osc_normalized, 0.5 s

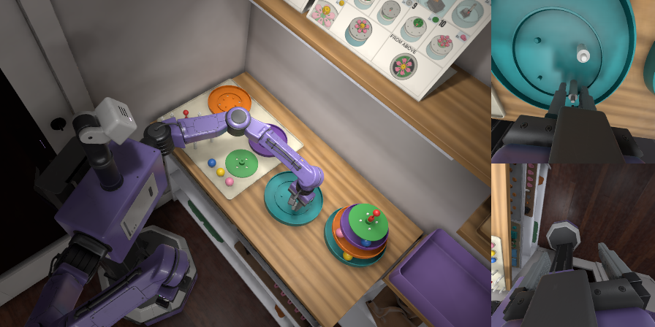R 370 -207 366, 0 0 -100, 0 -100 0, 94. L 608 326 52, -6 -10 -99, 88 -48 0, 28. Base. Camera 550 -382 1367, -13 52 -84, 93 36 8

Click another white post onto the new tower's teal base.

[0.000, 0.000, 0.000, 0.000, 0.000, 0.000, -1.00, -0.234, 0.091, 0.318, -0.011, 0.006, 0.000, 0.35, 0.000, 0.000, 0.000]
